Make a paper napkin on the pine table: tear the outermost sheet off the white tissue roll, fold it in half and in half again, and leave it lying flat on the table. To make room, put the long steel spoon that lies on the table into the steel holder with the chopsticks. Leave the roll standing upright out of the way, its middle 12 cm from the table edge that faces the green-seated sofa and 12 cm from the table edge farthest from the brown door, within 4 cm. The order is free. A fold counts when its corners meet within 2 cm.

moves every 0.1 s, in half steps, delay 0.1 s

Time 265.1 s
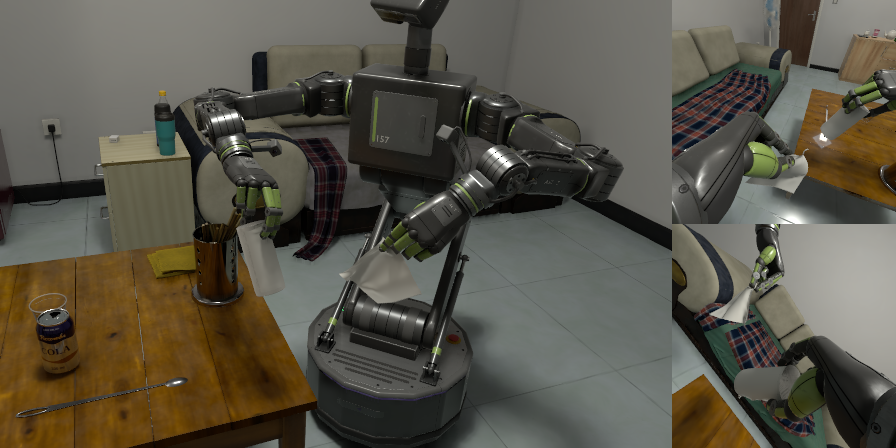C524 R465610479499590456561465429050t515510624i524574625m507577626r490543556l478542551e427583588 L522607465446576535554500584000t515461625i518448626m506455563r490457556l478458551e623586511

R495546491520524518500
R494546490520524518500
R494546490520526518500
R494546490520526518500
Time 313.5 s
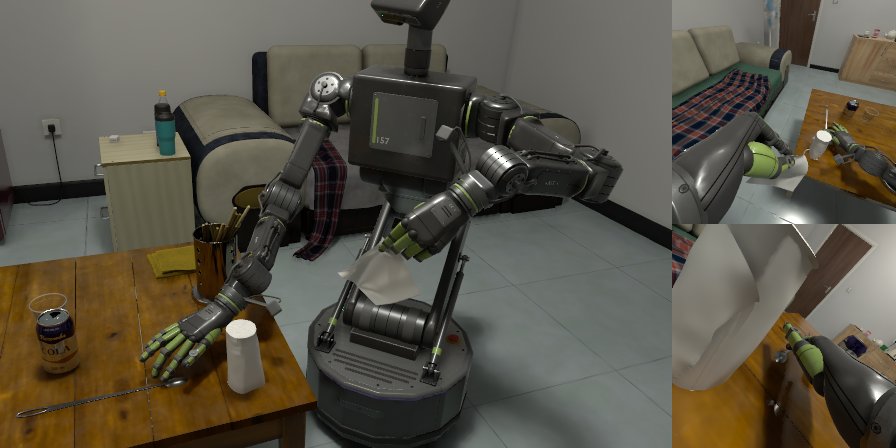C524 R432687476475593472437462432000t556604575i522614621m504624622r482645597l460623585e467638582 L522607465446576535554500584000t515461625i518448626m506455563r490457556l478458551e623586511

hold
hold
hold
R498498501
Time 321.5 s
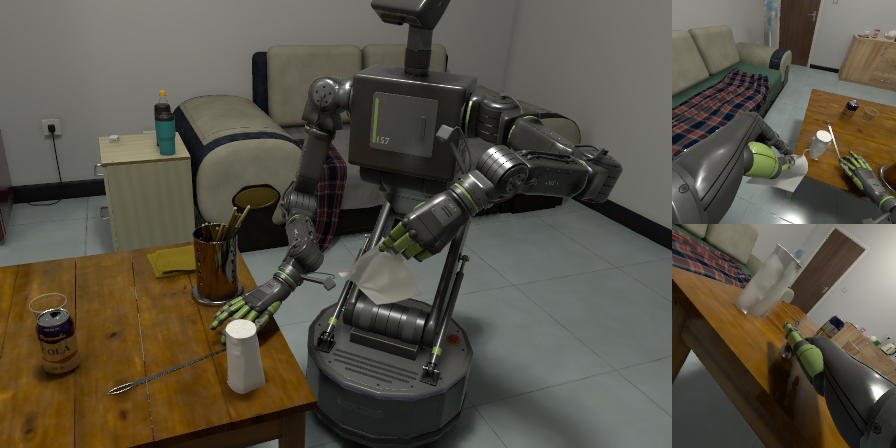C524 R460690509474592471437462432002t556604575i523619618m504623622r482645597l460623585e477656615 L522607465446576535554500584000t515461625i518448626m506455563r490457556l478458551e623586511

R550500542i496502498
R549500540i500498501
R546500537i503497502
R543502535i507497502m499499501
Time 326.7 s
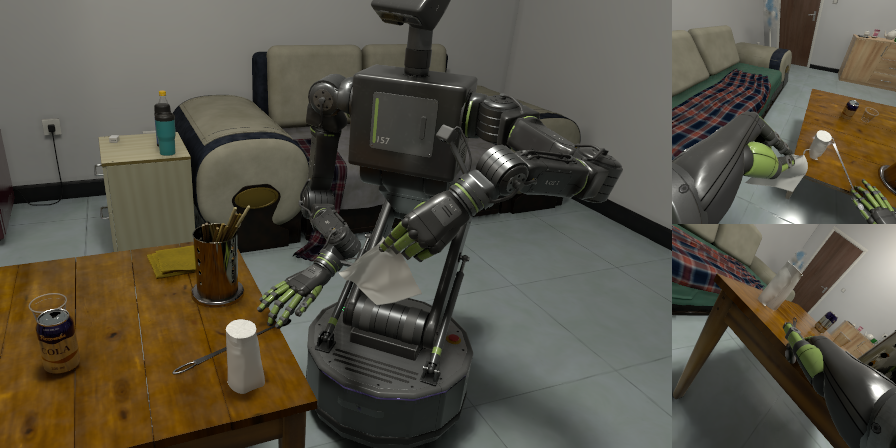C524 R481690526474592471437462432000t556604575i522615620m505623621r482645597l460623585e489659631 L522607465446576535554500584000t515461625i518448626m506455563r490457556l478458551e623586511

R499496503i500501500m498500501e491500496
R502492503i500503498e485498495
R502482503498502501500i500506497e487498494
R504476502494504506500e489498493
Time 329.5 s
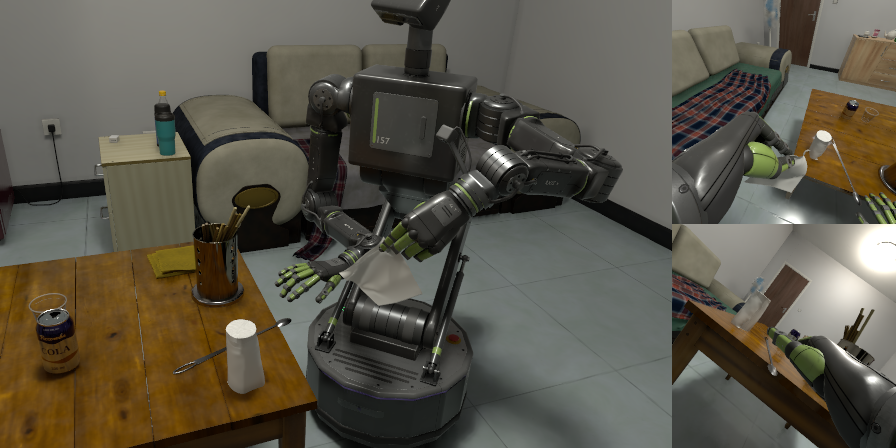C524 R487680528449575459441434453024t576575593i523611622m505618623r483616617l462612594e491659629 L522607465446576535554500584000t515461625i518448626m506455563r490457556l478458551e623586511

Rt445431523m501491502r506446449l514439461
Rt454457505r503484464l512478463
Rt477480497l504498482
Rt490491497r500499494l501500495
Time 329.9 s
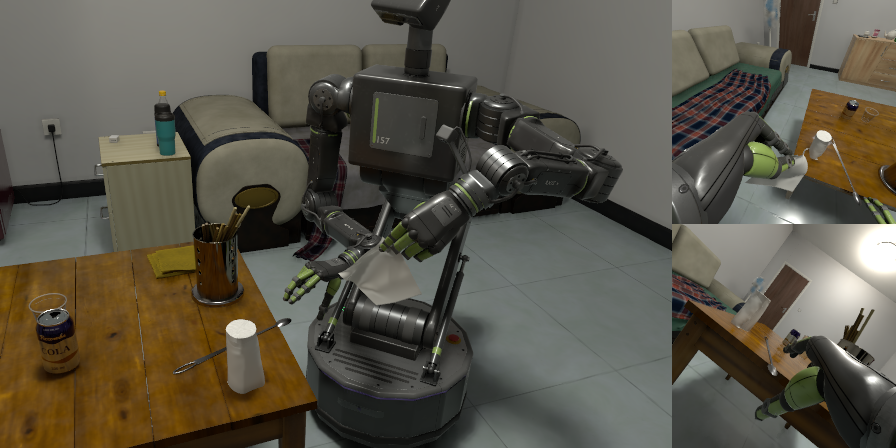C524 R486680528449575459441434453096t522494625i524606624m506607625r490541570l478539564e491659629 L522607465446576535554500584000t515461625i518448626m506455563r490457556l478458551e623586511

Rl501500497
R498500501498500501500t498512501i500490501m500489500
R497502499496500505500t499517501i500488501m500488500
R495504496494500509500t499515501i500488500m500489500
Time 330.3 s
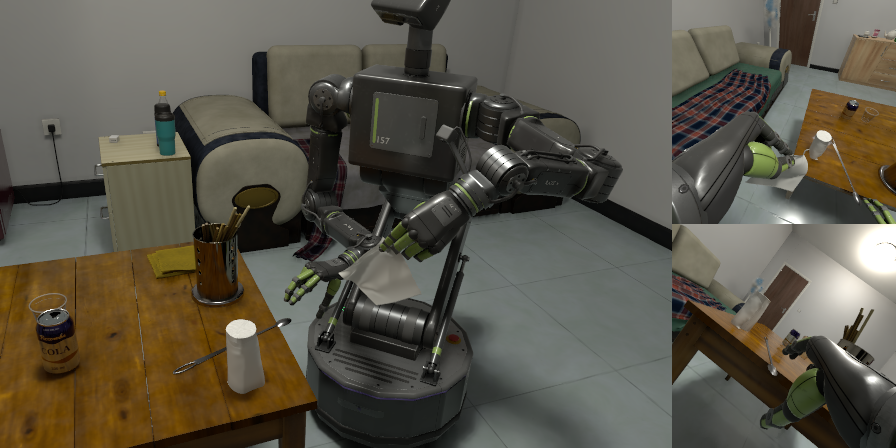C524 R486680528448574458442433453089t515495624i524599626m506600626r490540566l479539560e490659629 L522607465446576535554500584000t515461625i518448626m506455563r490457556l478458551e623586511

R494508494490498514500t500512500i500489500m500488500
R490512492484498519500t500514500i500489500m500488500
R488514491481500523500t500513500i500488500m500488500
R488514491482500520500t500511500i500489500m500488500
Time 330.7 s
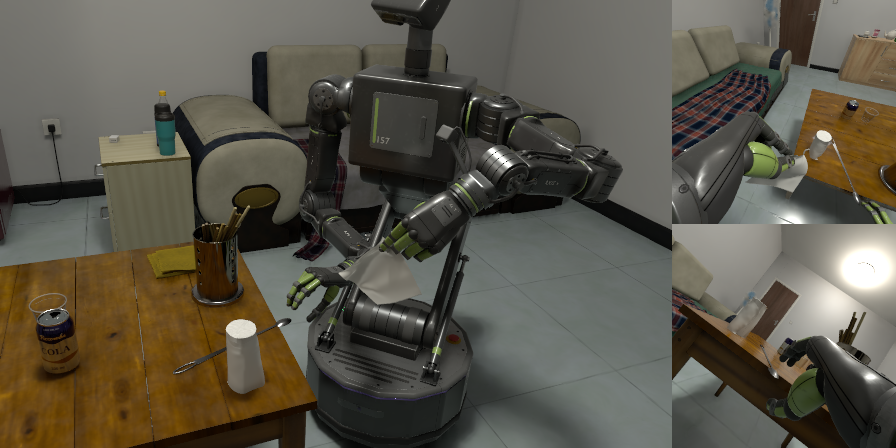C524 R484682526440563451451422460055t515514625i524584626m506585626r490540566l479539560e489659627 L522607465446576535554500584000t515461625i518448626m506455563r490457556l478458551e623586511

R492510491484500517500t500499500
R494506494489500512500t501506499m500496499r500500499l500500499
R496502498494500506500t500501500i500496500m500496500r499500500l500499500
R498500501499500503500t500503500i500496500m500496500r500500501
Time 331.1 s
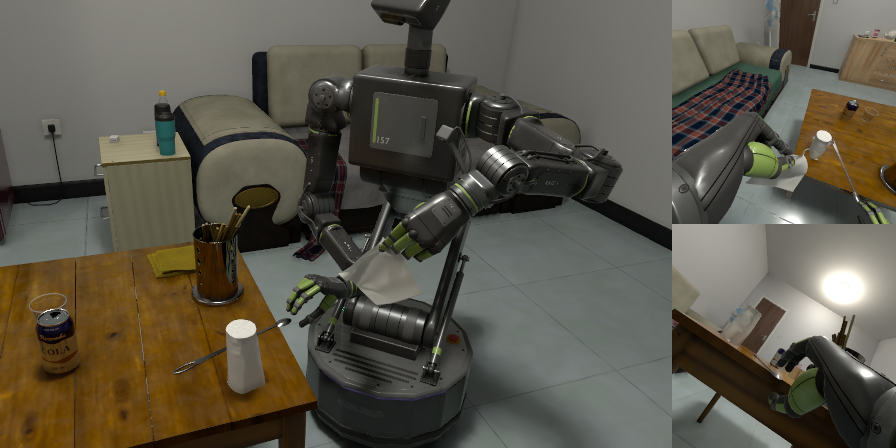C524 R482684524433550445461414468039t515521624i524575626m506575625r490540566l479539559e488659623 L522607465446576535554500584000t515461625i518448626m506455563r490457556l478458551e623586511

Rt500507499i500494499m500495499r500500499l501500500
Rt500501500i500499500m500499500r501500500
hold
Rr500500501
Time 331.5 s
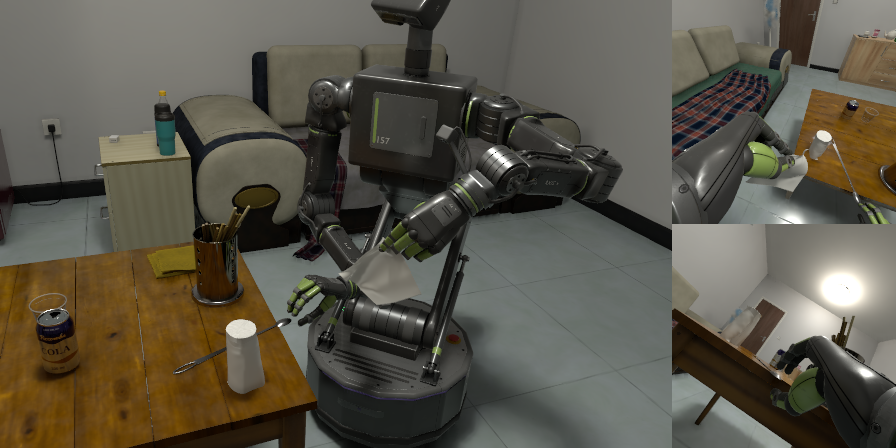C524 R482684524433550445462413468031t515524624i524570625m506571625r490540566l479539559e488659622 L522607465446576535554500584000t515461625i518448626m506455563r490457556l478458551e623586511

hold
hold
hold
hold
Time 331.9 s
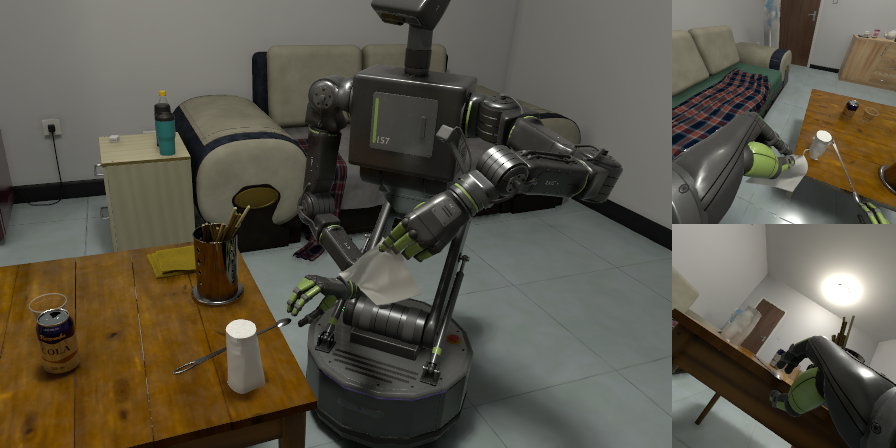C524 R482684525433550446462414468034t515522624i524571626m506571625r490540566l479539559e488659622 L522607465446576535554500584000t515461625i518448626m506455563r490457556l478458551e623586511

hold
hold
hold
hold
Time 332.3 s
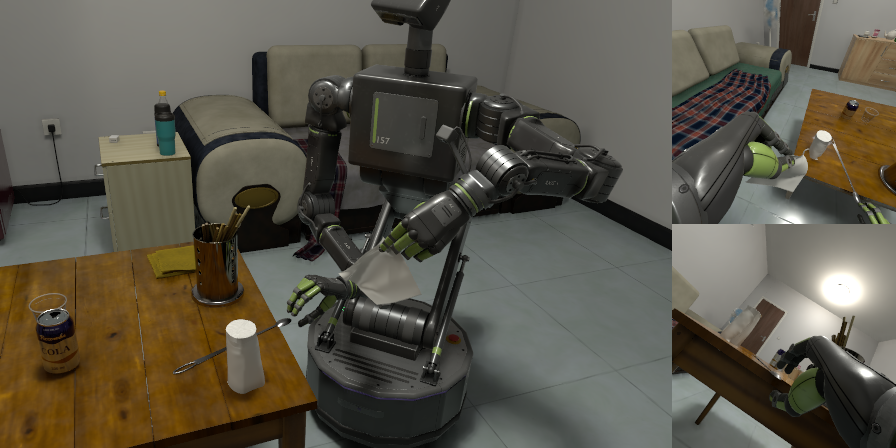C524 R482684525433550446461414468034t515522624i524571626m506571625r490540566l479539559e488659622 L522607465446576535554500584000t515461625i518448626m506455563r490457556l478458551e623586511

hold
hold
hold
hold
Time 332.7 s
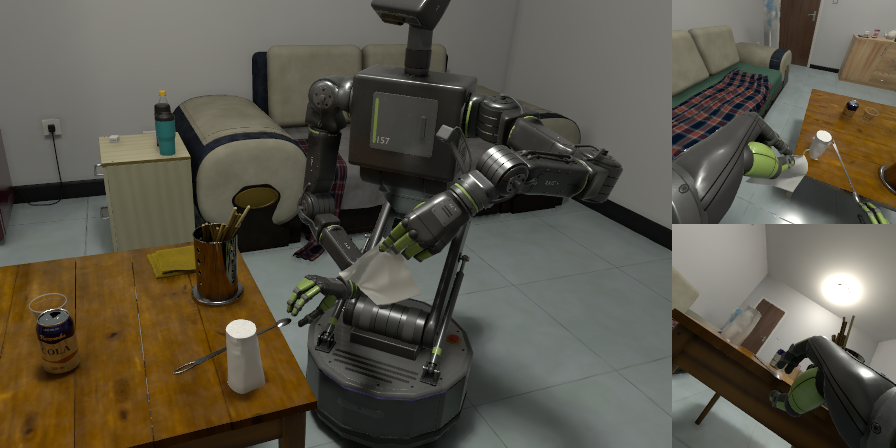C524 R482684525433550446462414468034t515522624i524571626m506571625r490540566l479539559e488659622 L522607465446576535554500584000t515461625i518448626m506455563r490457556l478458551e623586511

hold
hold
hold
hold
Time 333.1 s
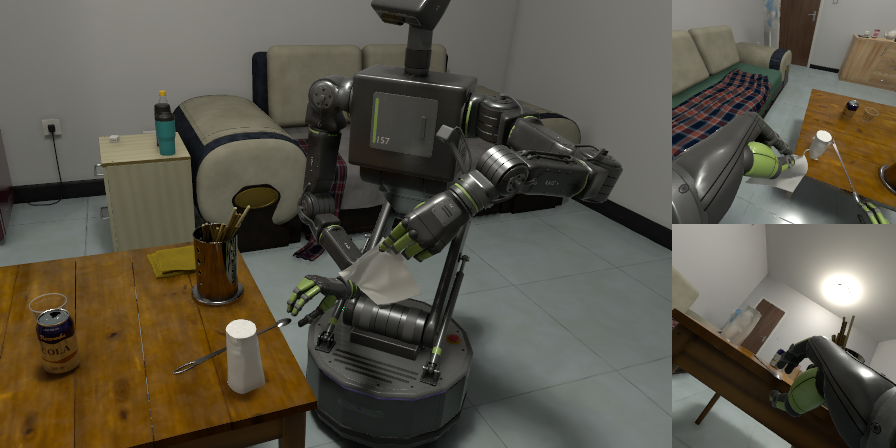C524 R482684525433550446462414468034t515522624i524571626m506571625r490540566l479539559e488659622 L522607465446576535554500584000t515461625i518448626m506455563r490457556l478458551e623586511

hold
hold
hold
hold
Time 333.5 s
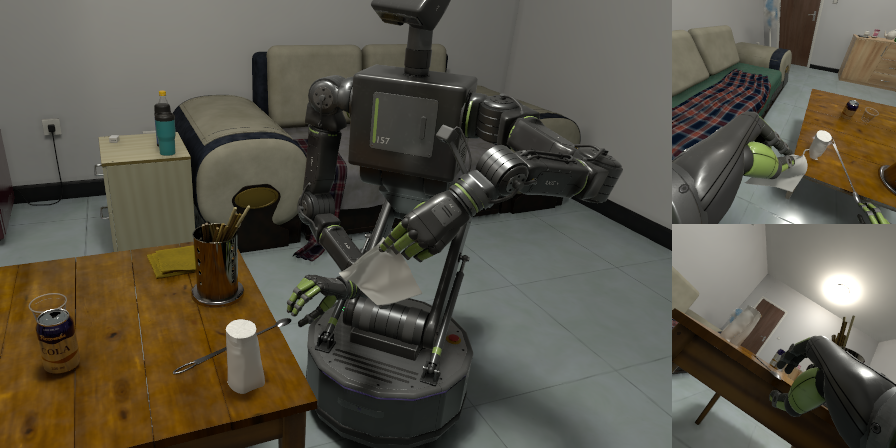C524 R482684525433550446462414468034t515522624i524571626m506571625r490540566l479539559e488659622 L522607465446576535554500584000t515461625i518448626m506455563r490457556l478458551e623586511

hold
hold
hold
hold
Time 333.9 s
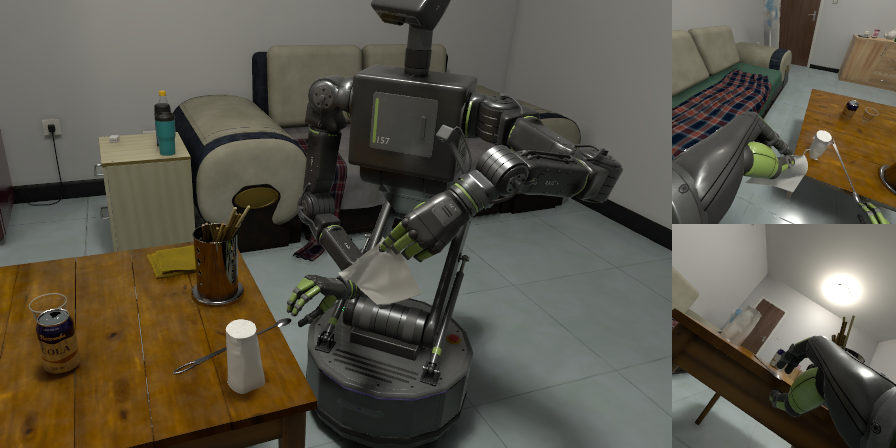C524 R482684525433550446462414468034t515522624i524571626m506571625r490540566l479539559e488659622 L522607465446576535554500584000t515461625i518448626m506455563r490457556l478458551e623586511

hold
hold
hold
hold
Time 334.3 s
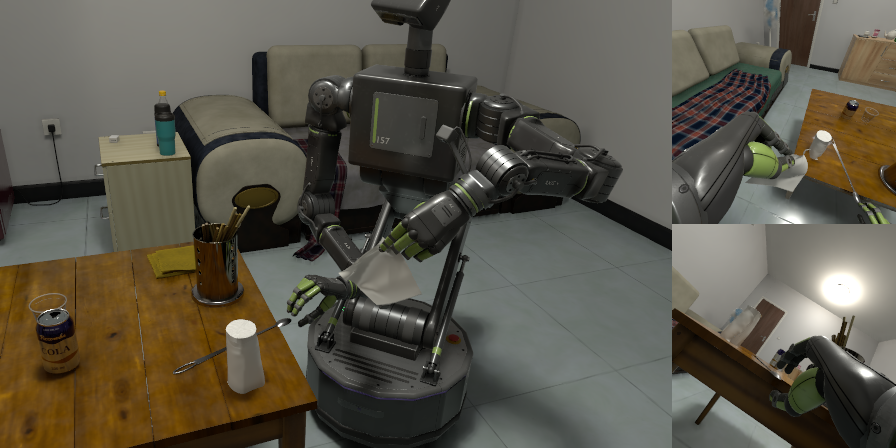C524 R482684525433550446462414468034t515522624i524571626m506571625r490540566l479539559e488659622 L522607465446576535554500584000t515461625i518448626m506455563r490457556l478458551e623586511

hold
hold
hold
hold
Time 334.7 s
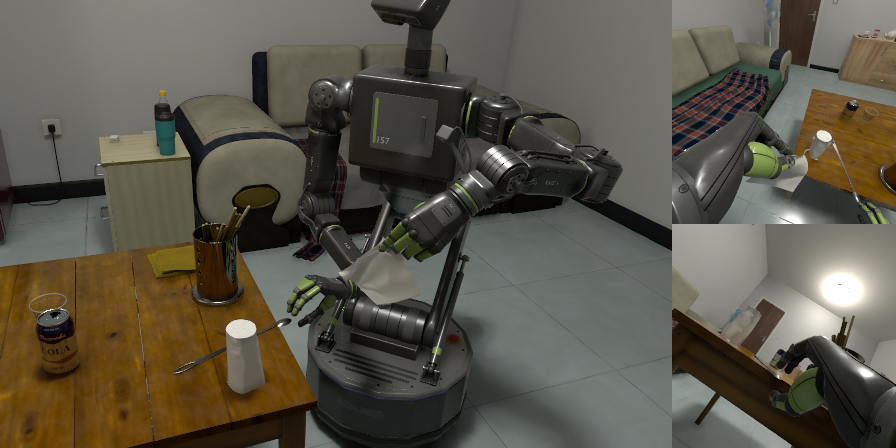C524 R482684525433550446462414468034t515522624i524571626m506571625r490540566l479539559e488659622 L522607465446576535554500584000t515461625i518448626m506455563r490457556l478458551e623586511

hold
hold
hold
hold
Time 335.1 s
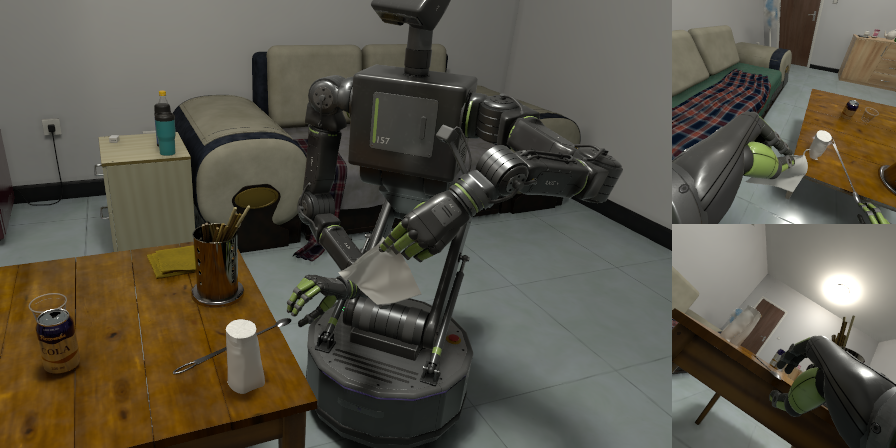C524 R482684525433550446462414468034t515522624i524571626m506571625r490540566l479539559e488659622 L522607465446576535554500584000t515461625i518448626m506455563r490457556l478458551e623586511

hold
hold
hold
hold
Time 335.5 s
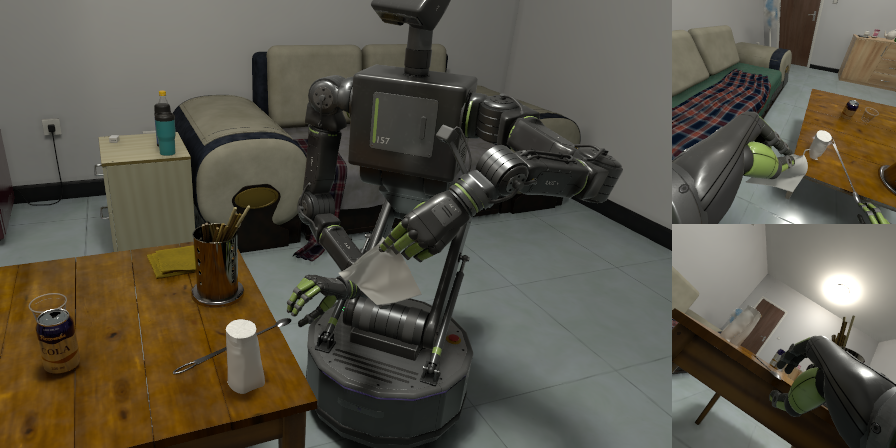C524 R482684525433550446462414468034t515522624i524571626m506571625r490540566l479539559e488659622 L522607465446576535554500584000t515461625i518448626m506455563r490457556l478458551e623586511

hold
hold
hold
hold
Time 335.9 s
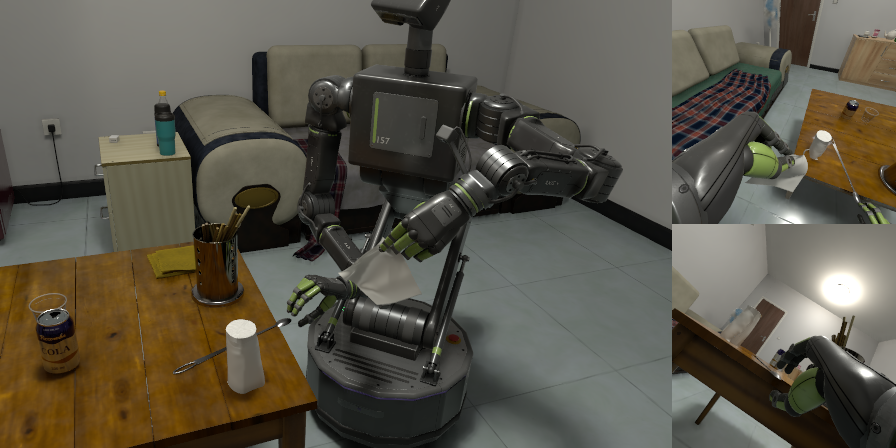C524 R482684525433550446462414468034t515522624i524571626m506571625r490540566l479539559e488659622 L522607465446576535554500584000t515461625i518448626m506455563r490457556l478458551e623586511

hold
hold
hold
hold
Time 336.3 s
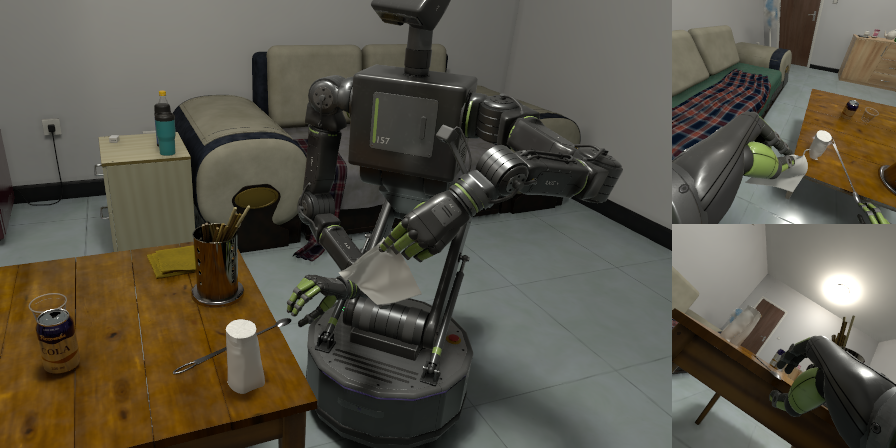C524 R482684525433550446462414468034t515522624i524571626m506571625r490540566l479539559e488659622 L522607465446576535554500584000t515461625i518448626m506455563r490457556l478458551e623586511

hold
hold
hold
hold
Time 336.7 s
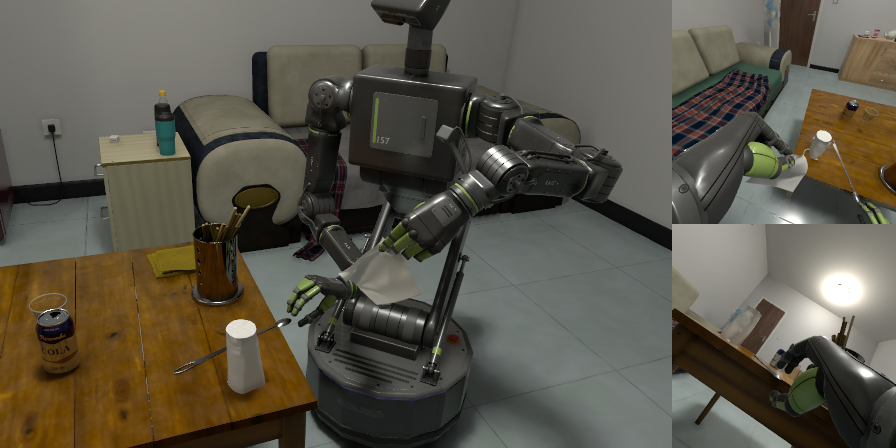C524 R482684525433550446462414468034t515522624i524571626m506571625r490540566l479539559e488659622 L522607465446576535554500584000t515461625i518448626m506455563r490457556l478458551e623586511

hold
hold
hold
hold
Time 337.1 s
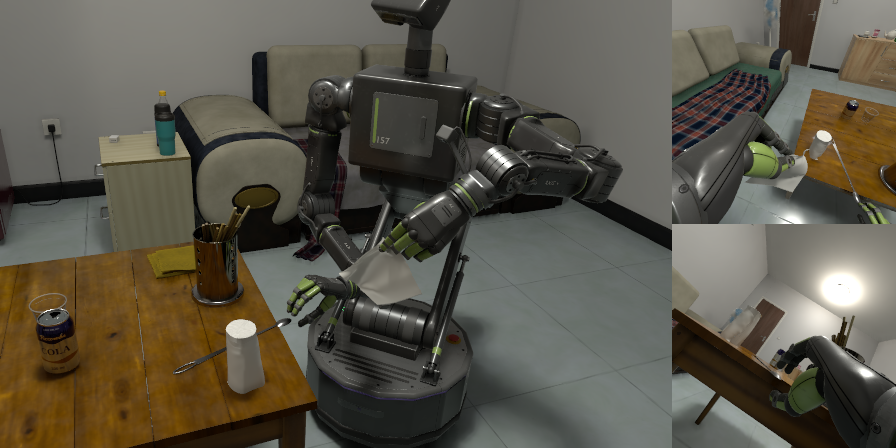C524 R482684525433550446462414468034t515522624i524571626m506571625r490540566l479539559e488659622 L522607465446576535554500584000t515461625i518448626m506455563r490457556l478458551e623586511

hold
R494498499t500501500i500499500m500499500
R490498495499498498500t501510498i500495499m500496499r500500499l500500499
R484498489497496499500t500505500i500495500m500495500r499500500l500500501
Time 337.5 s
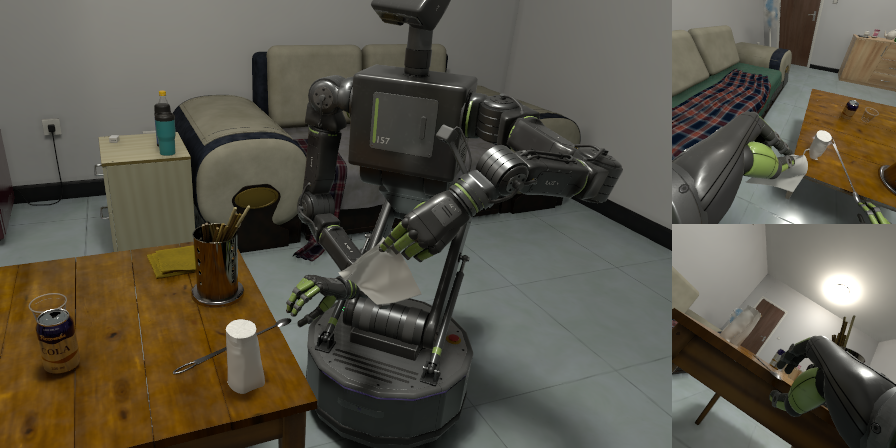C524 R482684524433550445461414468033t515523624i524570626m506571625r490540566l479539559e488659622 L522607465446576535554500584000t515461625i518448626m506455563r490457556l478458551e623586511

R479496485498496501500t500510498i499495499m500495499r500500499l500500499
R476496484500496500500t499499501i500499500m500498500r500501500l500500501
R477498486499494498500t500507498i500496499m500496499r500500499l500500499
R481498488t500496501i501501501m500501501r500500501l500500501
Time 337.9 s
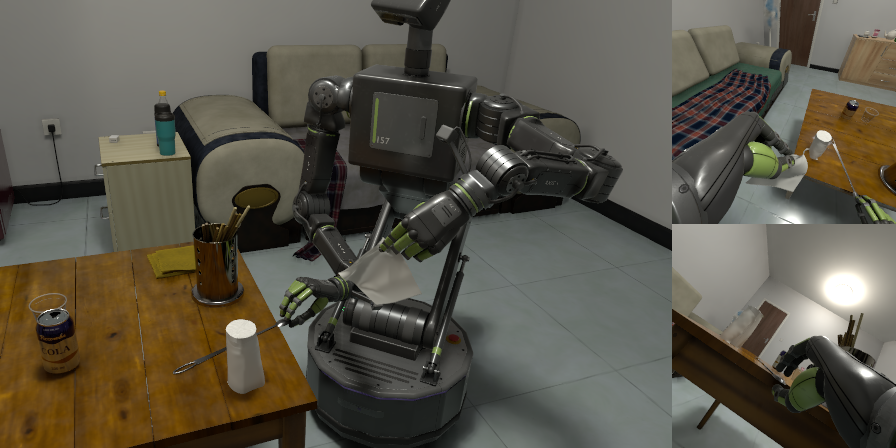C524 R477684521435550443462413467020t515530624i523565625m506566625r490540566l479539559e485658621 L522607465446576535554500584000t515461625i518448626m506455563r490457556l478458551e623586511

R486498492500498500500
R493498497
Ri500501500
hold
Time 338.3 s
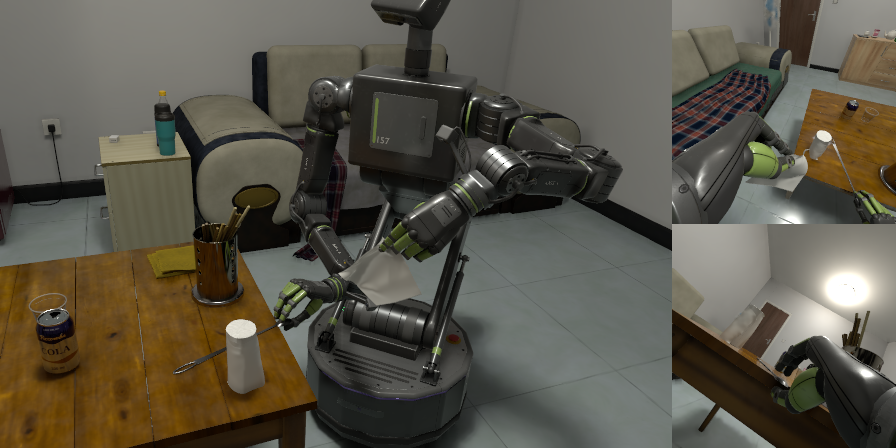C524 R475684519436550442463413467024t515528624i524566626m506567626r490540566l479539560e483658621 L522607465446576535554500584000t515461625i518448626m506455563r490457556l478458551e623586511

hold
Rt500502500i500497500m500497500
Rt500505500i500494500m500494500
Ri500494500
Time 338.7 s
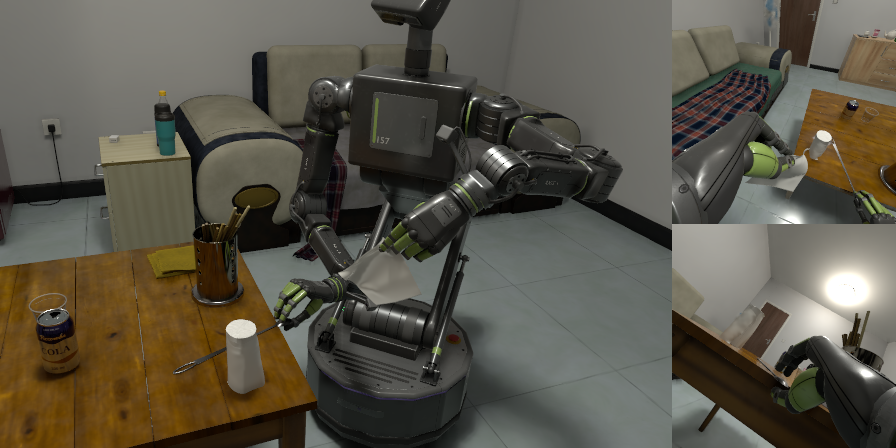C524 R475684519436550442463413467022t515528624i524565626m506565626r490540567l479539560e483658621 L522607465446576535554500584000t515461625i518448626m506455563r490457556l478458551e623586511

Rt500504500i500494500m500494500
Rt500504500i500494500m500494500
Rt500504500i500494500m500494500
Rt500504500i500494499m500494499
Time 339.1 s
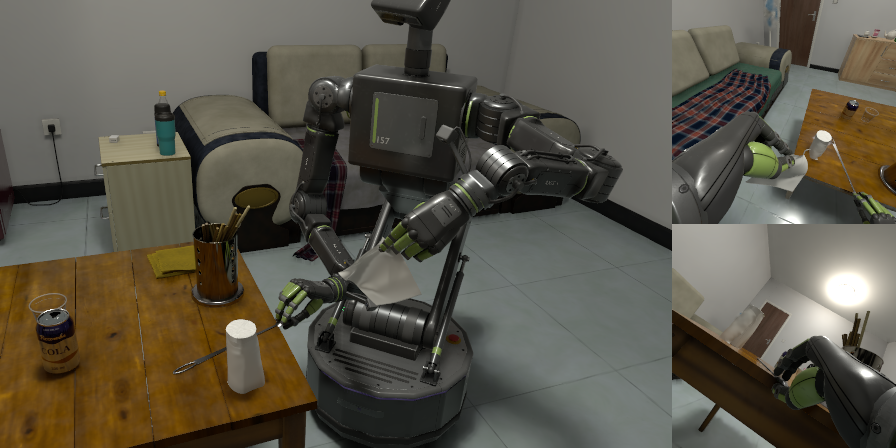C524 R475684519436550442463413467008t515534624i524557626m506558626r490540567l479539560e483658621 L522607465446576535554500584000t515461625i518448626m506455563r490457556l478458551e623586511

Rt500504500i500494499m500500499
Rt500502499i499498499m500497498r500500499
Rt500507497i498497498m500495497r500500498l500500498
Rt501511496i498495498m500492497r500500497l501500497
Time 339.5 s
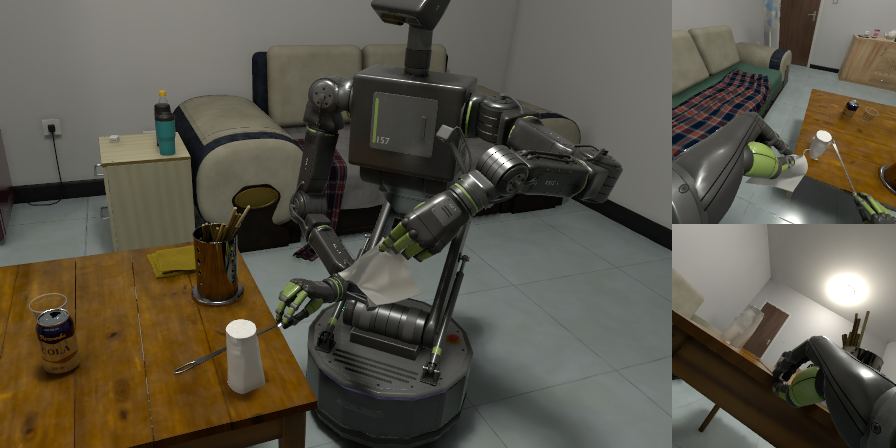C524 R475684519436550442463413467005t515536624i524554626m506557626r490540566l479539560e483658620 L522607465446576535554500584000t515461625i518448626m506455563r490457556l478458551e623586511

Rt501509497r500500497
Rt501508498r500500497l501501497
Rr500500497
Rr500500497l500500498
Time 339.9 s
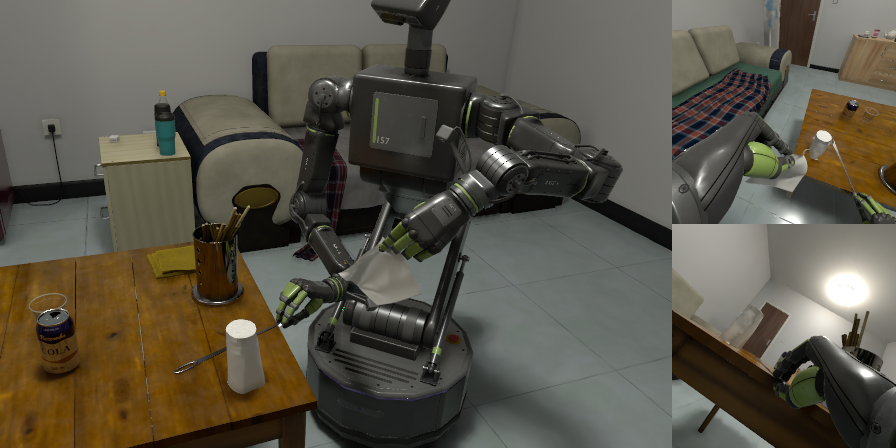C524 R475684519436550442463413467003t515537624i524553625m507556626r490540562l479540556e483658620 L522607465446576535554500584000t515461625i518448626m506455563r490457556l478458551e623586511

Rm499494497r500500497l500500498
Rt501509497m499493497l500500498
Rt500508497m499494497r500501497l500501498
Rl500501498
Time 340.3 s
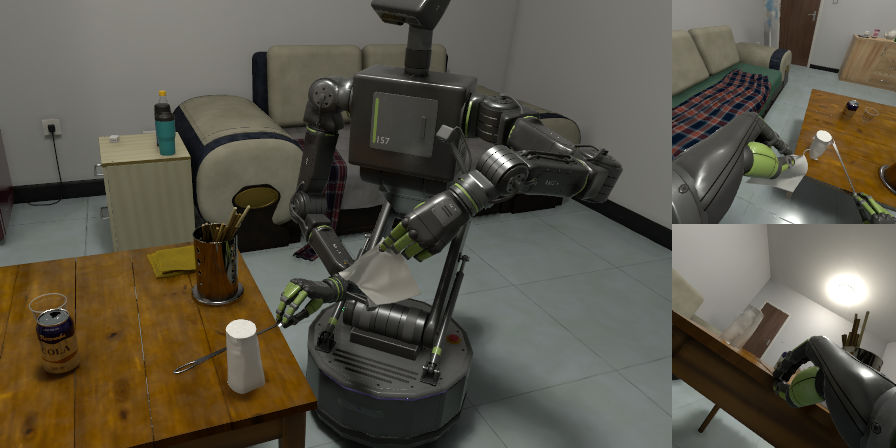C524 R475684519436550442463413467002t516537624i524553625m506556626r490540559l479540553e483658620 L522607465446576535554500584000t515461625i518448626m506455563r490457556l478458551e623586511

hold
Rr499501499l500501499
hold
hold
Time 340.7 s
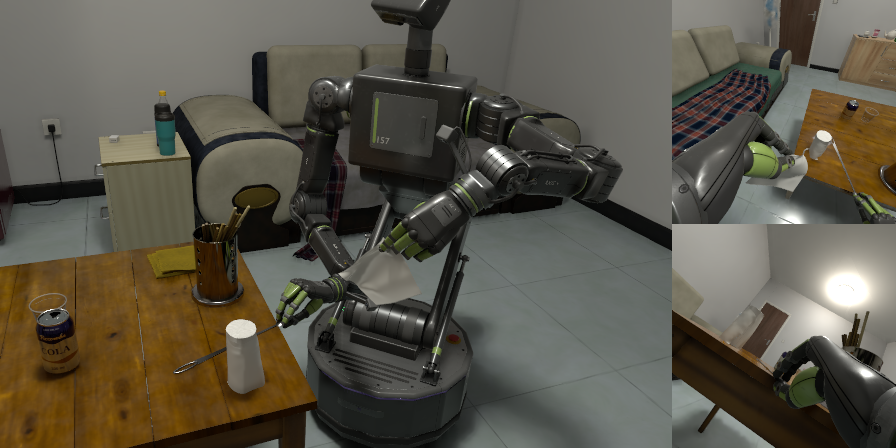C524 R475684519436550442463413467003t515537624i524553625m506556625r490541557l478541552e483658620 L522607465446576535554500584000t515461625i518448626m506455563r490457556l478458551e623586511

Rr500501499l500500499
hold
hold
hold
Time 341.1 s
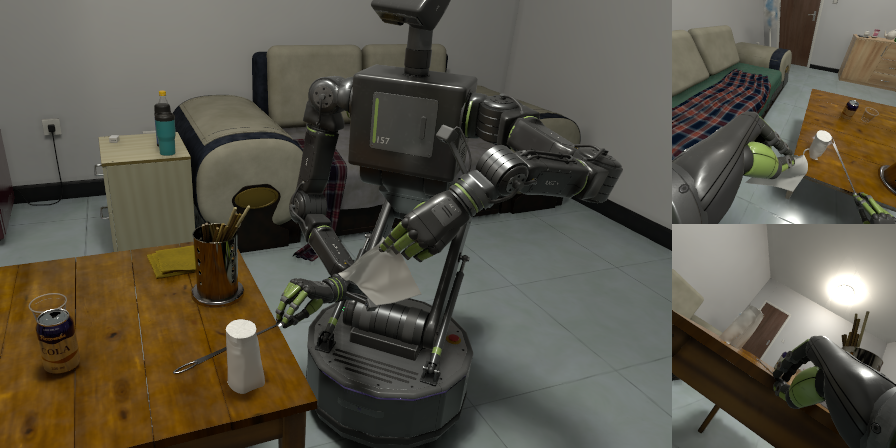C524 R475684519436550442463413467003t515537624i524553625m506556625r490542556l478542551e483658620 L522607465446576535554500584000t515461625i518448626m506455563r490457556l478458551e623586511

hold
hold
hold
hold
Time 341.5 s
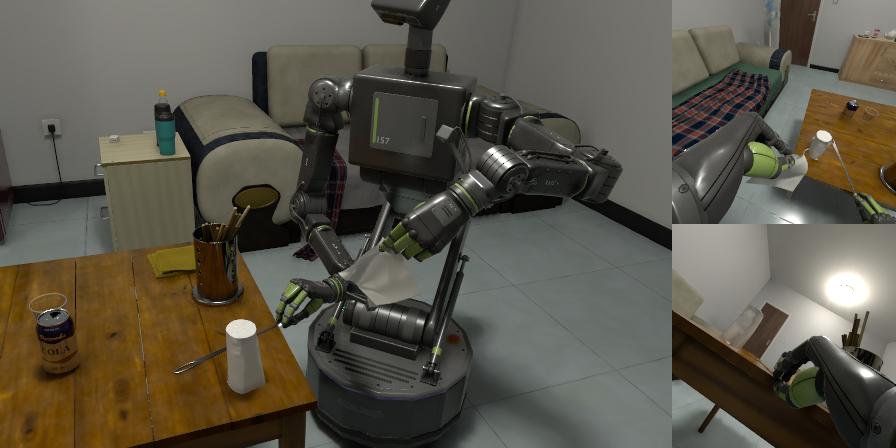C524 R475684519436550442463413467003t515537624i524553625m506556625r490542556l478542551e483658620 L522607465446576535554500584000t515461625i518448626m506455563r490457556l478458551e623586511

hold
hold
hold
hold
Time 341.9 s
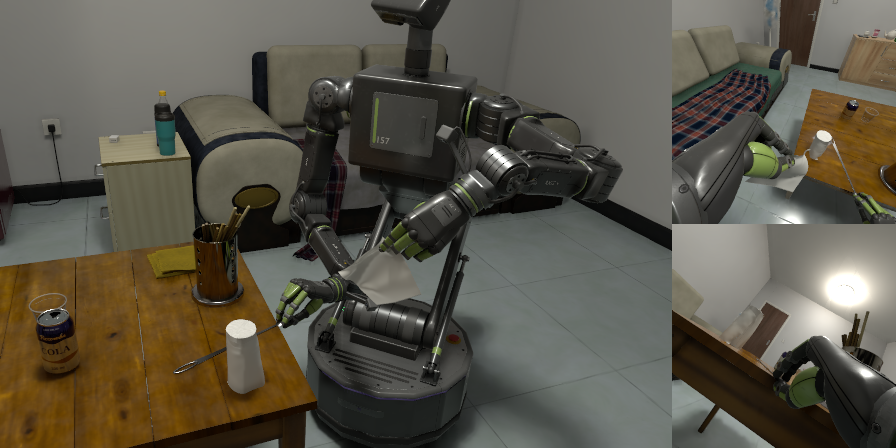C524 R475684519436550442463413467003t515537624i524553625m506556625r490542556l478542551e483658620 L522607465446576535554500584000t516461625i518448626m506455563r490457556l478458551e623586511

hold
hold
hold
hold
